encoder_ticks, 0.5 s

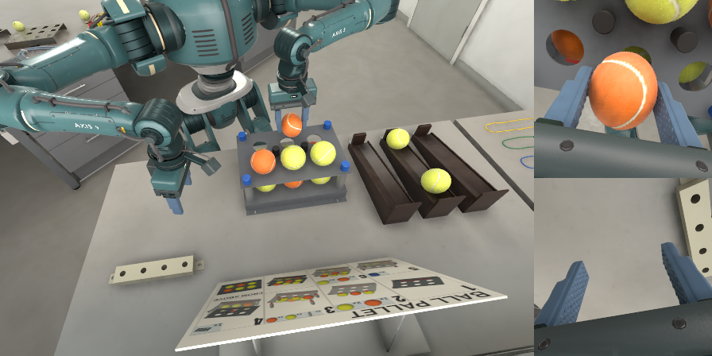R joints 102 62 -105 113 93 -92 -3, 399 -303 162, -8 -12 -99, 80 -60 0, 70. L joints 94 22 -92 111 93 -88 61, 373 32 172, 0 1 -100, -46 -89 -1, 57. Torso joints 393. Base. Camera 791 -307 626, -53 31 -79, 57 82 -6
3208,2757,858,3336,3105,997,2016,70,3123,2304,996,3310,3110,1042,2741,57,393,0,0,2048

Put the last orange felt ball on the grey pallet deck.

3208,2757,858,3336,3104,998,2016,70,3080,2282,966,3304,3058,1075,2759,55,393,0,0,2048
